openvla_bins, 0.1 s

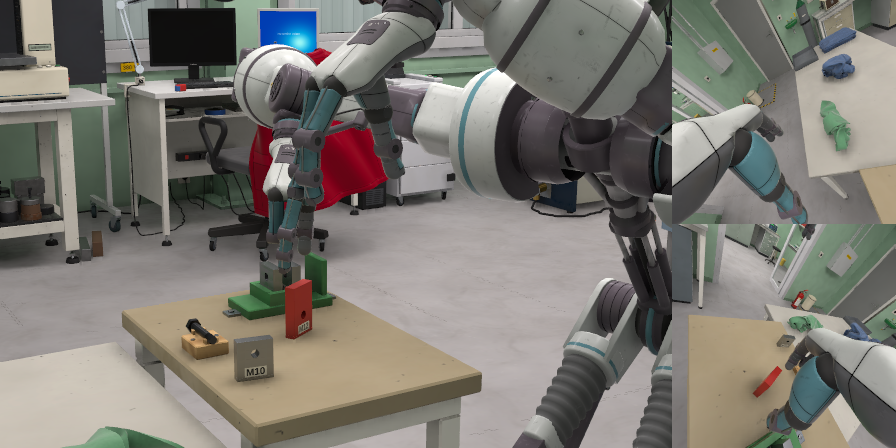R -62 42 1542, 1 97 23, -26 22 -94, 53, tips 21 8 154, 21 109 155, 8 54 92. L 15 -53 1077, 0 97 24, 67 -18 72, 119, tips 22 14 152, 30 -130 154, 6 -130 154. Camera 524, 0 -97 -24

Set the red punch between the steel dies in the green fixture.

129 130 122 129 140 132 113 128 128 128 128 128 128 128 128 128 128 128 128 128 128 128 255 128 128 128 128 128 128 128 128 128
